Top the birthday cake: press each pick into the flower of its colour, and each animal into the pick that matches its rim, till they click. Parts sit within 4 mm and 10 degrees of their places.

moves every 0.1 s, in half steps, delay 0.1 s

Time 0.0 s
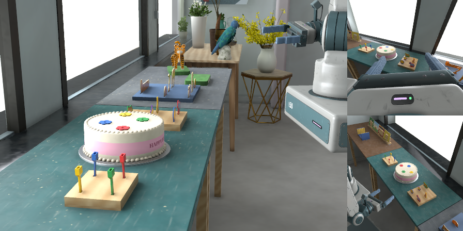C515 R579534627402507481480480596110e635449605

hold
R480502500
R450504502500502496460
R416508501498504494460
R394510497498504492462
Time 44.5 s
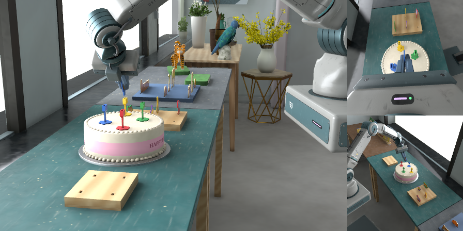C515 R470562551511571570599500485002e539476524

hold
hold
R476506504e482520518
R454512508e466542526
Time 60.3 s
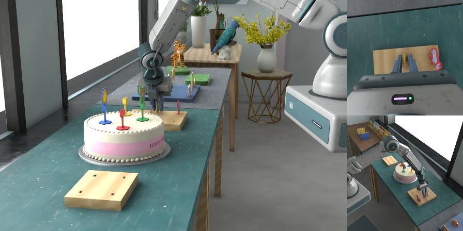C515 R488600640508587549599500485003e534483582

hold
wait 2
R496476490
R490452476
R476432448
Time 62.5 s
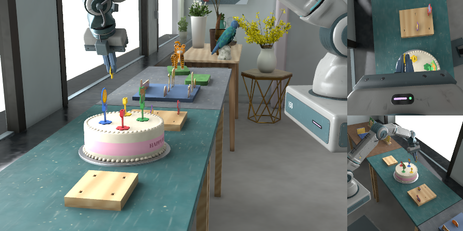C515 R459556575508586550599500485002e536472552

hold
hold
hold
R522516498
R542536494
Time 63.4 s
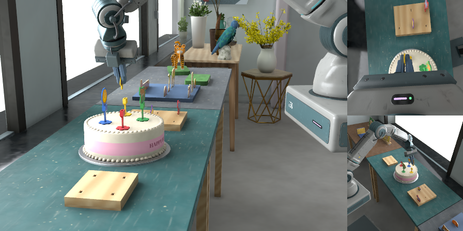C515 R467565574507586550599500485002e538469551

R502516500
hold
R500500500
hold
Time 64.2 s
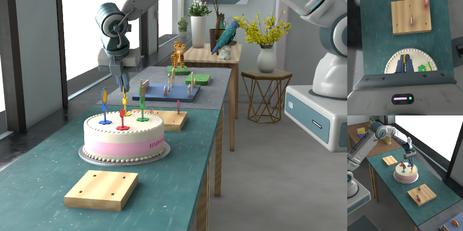C515 R468570574508587549599499486002e537471551

R500534500
R500526500
hold
hold
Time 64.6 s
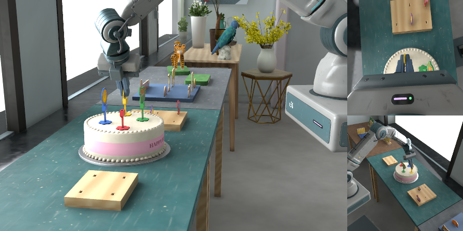C515 R468572573507586550599500485002e536473550

R502510502
R502498502
R500494502
hold
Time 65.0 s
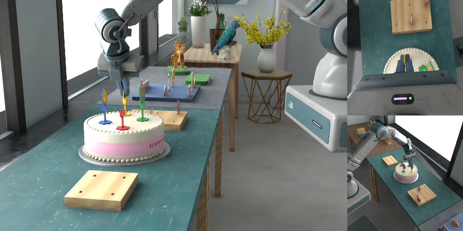C515 R468572573508586550599500485002e536472550

hold
R500494502500500500520
hold
R502496500
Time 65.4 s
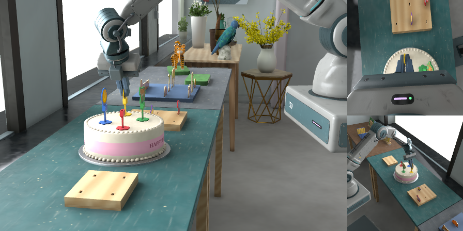C515 R468572574508587549599499485014e536472551

hold
hold
hold
R500478496
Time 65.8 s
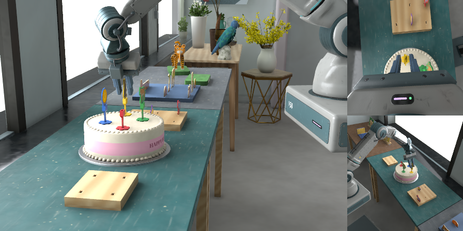C515 R468571574508587549599499485022e536471551

R500452494502500500514
R502418496504500500500
R506398502504500500500
R510388512506500500500
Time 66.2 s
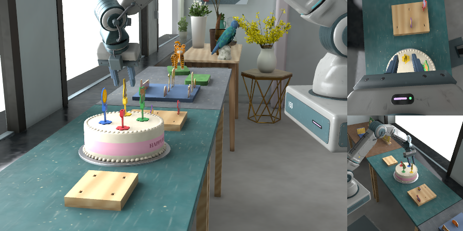C515 R468559573508586551599500485036e541465551

R518390522506500498500
R530398540506500498500
R541412558508500498500
R555442578508500498500
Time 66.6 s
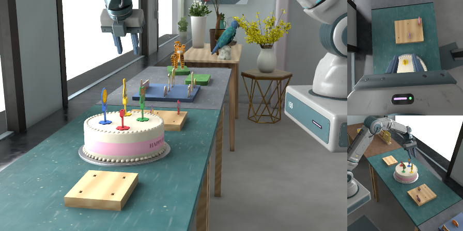C515 R472540577508584554599500486036e548457552

R561474587508500498500
R563506593508500500500
R561526593508500500500
R559546587508500498500
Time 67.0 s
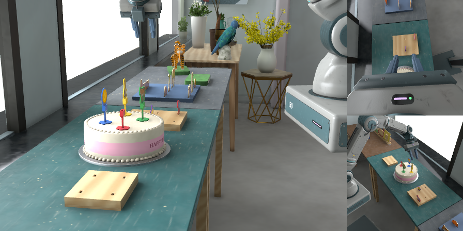C515 R485534597508580559599500486036e560448558

R555558583508500498500
R551568578508500498500
R547574574508502500500
R545582568508500500500
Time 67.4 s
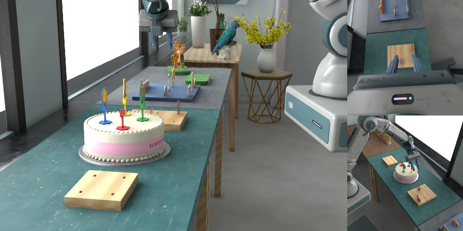C515 R495544612509577563599500486036e560448561

R541586562508500500500
R537592556508500498500
R530598550508500498500
R526604540506500500500
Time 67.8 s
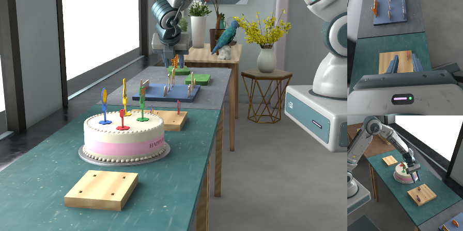C515 R504562625510574567599500485036e553454564

R520600530504500500500
R512584518504500500500
R504562508
R500532502
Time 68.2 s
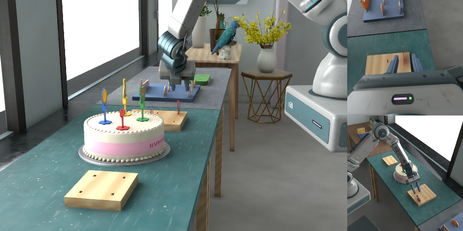C515 R508584632511571570599500485036e539468565

hold
R500500500
hold
R500502502500500500488
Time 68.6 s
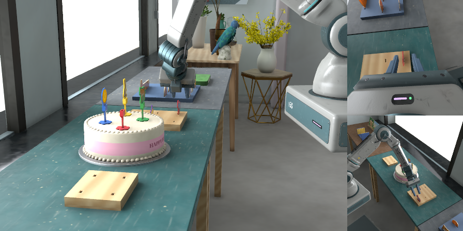C515 R508586633510571570599500485036e539469565

R496518514
R492538524
R492552522
R496554514500498498500
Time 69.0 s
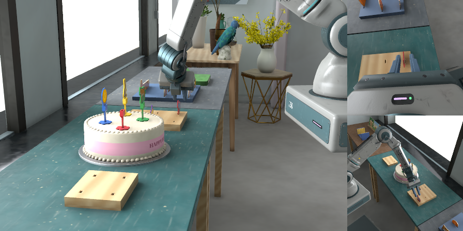C515 R507590635510571570599500485024e536473566

R498544504
R500530502
R500514500
hold
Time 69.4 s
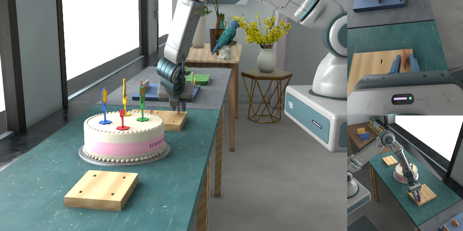C515 R507599637511571570599499486024e532481567

hold
R500500500500500502476
hold
hold
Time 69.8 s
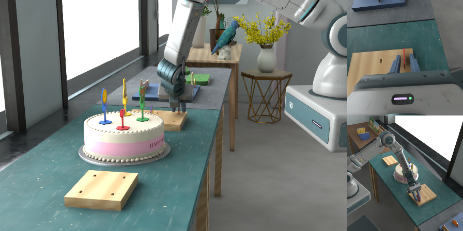C515 R507600637510571570599500486004e532481567

hold
hold
hold
R500472498
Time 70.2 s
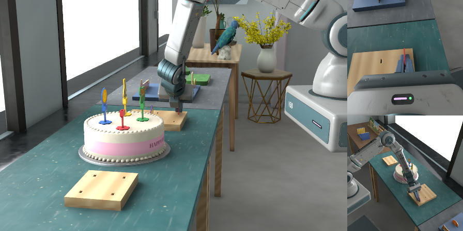C515 R507600637510571570599500486002e532481567

R498442494
R496412478
R494402462
R487402440
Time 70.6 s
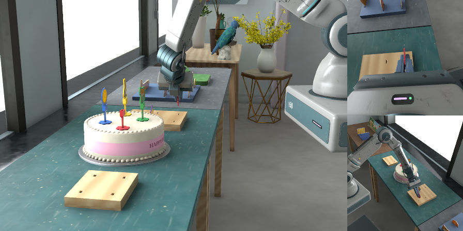C515 R506584633509571570599500486002e539468565

R485412424500502498500
R481424410
R479434404
R477444398
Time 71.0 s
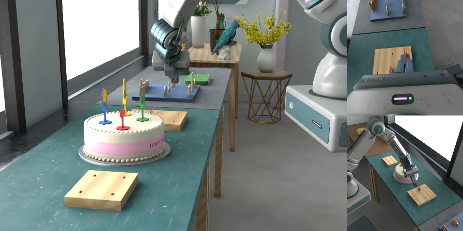C515 R502568615510571570599500486002e549457557

R477450394
R477458392
R475462390
R475468390
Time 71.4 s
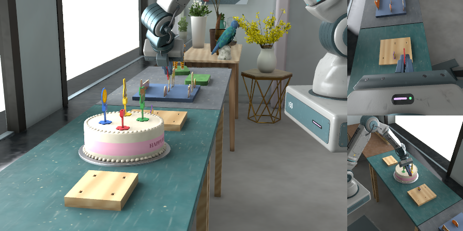C515 R497558593510571570599500486002e553454549

R475472388
R477476386
R475480386
R475484386
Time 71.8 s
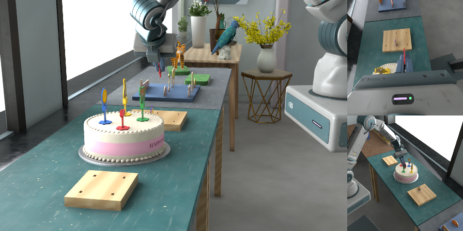C515 R492553569511570570599500485002e552455540

R475488386
R477492386
R477500390
R481510412
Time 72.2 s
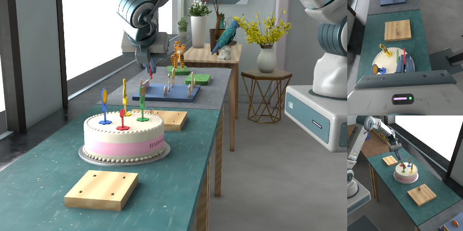C515 R488551548511570570599500485002e550459533

R485516440
R494512470
hold
hold
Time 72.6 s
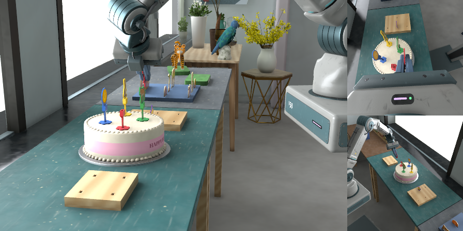C515 R486553537511570570599500485002e547464526

hold
hold
hold
R468516506
R438534511
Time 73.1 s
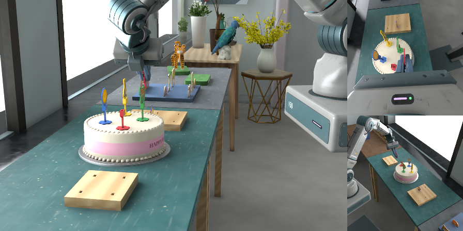C515 R486553537511570570599500485002e547464527

R426554511500500498500
R436562509
R460554506
R480540504
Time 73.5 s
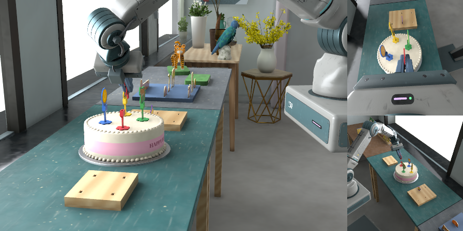C515 R472564539512570570599498485002e535480526

R494520502
hold
hold
hold
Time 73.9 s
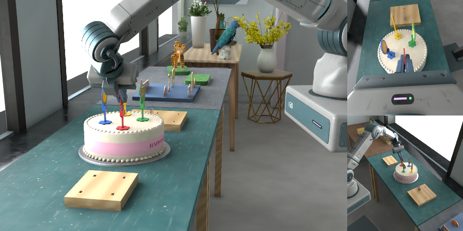C515 R470568539511570570599499485002e535482526

R500508500
R502520500
R500530500
R500532500
R500524498498500500500
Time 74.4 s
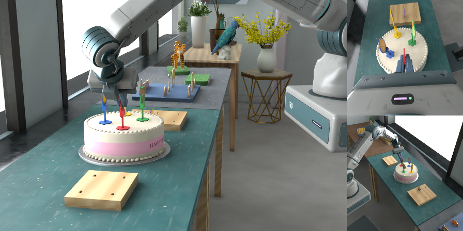C515 R470572540511570570599499485002e533484525

hold
hold
R500510500
R500498500
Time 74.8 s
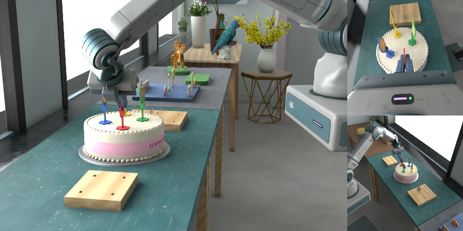C515 R470572539511570571599499485002e533485525

R500496500
hold
hold
R500494498500500500520
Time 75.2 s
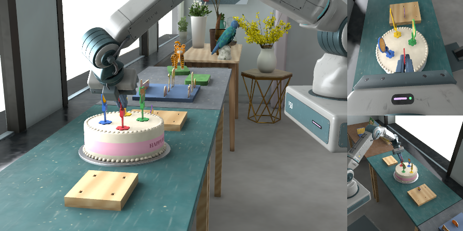C515 R470572540511571570599499485002e534484525

hold
hold
hold
hold
